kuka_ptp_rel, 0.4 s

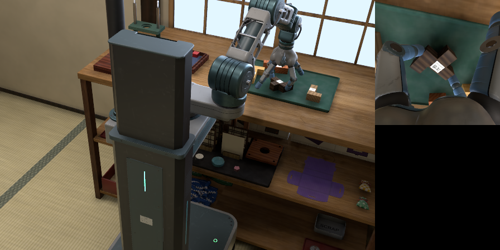R joints 90 -79 45 80 0 55 -64, 519 -255 819, 0 0 -100, 60 80 0, 77, tips 0 -48 157, 118 0 143, 0 48 157, -118 0 144. Torso joints 544. Base. Camera -1109 -482 1737, 75 29 -59, 38 -92 3

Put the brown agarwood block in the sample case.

PTP_REL {A1 -0.54, A2 0.59, A3 -2.52, A4 -0.13, A5 0.02, A6 2.66, A7 -0.07}
GRIP(62.4)
SET_index({index_x -8.5, index_y 0.0, index_z 6.0})
SET_ring({ring_x 8.5, ring_y 0.0, ring_z 6.1})
